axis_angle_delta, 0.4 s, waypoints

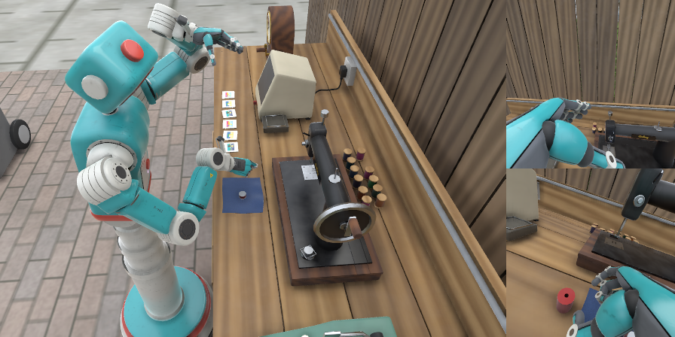R 350 100 47, 10 56 -82, 98 -18 0, 22, tips 10 8 72, 10 53 73, 4 29 49, -7 26 43, -14 25 39. L 318 97 419, 51 -63 -58, -84 -52 -16, 63, tips 10 8 81, 14 -69 82, 3 -70 83, -8 -70 80, -19 -69 68. Camera 324 -684 820, 5 71 -71, 100 -7 -1

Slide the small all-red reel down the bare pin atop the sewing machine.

right position: 0.0 0.4 -0.4; rotation: 0.80 0.06 0.60 0.2; gripper: 2.3; thumb: 0.0 0.0 0.0; index: 0.0 0.0 0.0; middle: 0.0 0.0 -0.1; ring: 0.0 0.0 -0.1; little: 0.0 0.0 0.0
left position: 0.0 0.0 0.0; rotation: 0.65 0.75 -0.13 0.1
